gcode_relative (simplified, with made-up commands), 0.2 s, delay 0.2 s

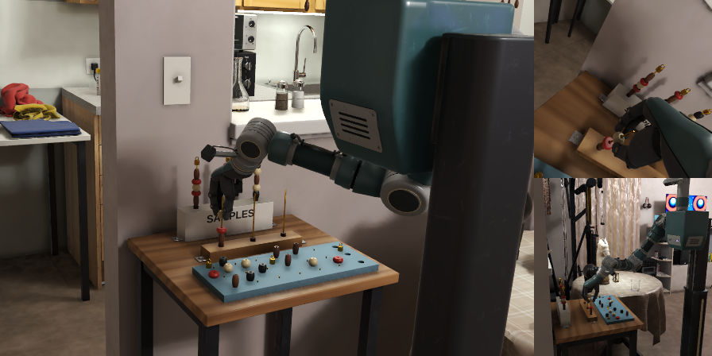R 605 13 110, 4 0 -100, 100 2 4, 13, tips 15 33 124, 24 62 125, 6 60 125, -10 42 59, -22 40 53. Base. Camera -636 640 574, 83 -49 -26, -50 -86 5

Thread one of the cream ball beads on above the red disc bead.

G91 G1 X0.2 Y0.1 Z-1.7 A0.0 B0.0 C0.0 S0.0
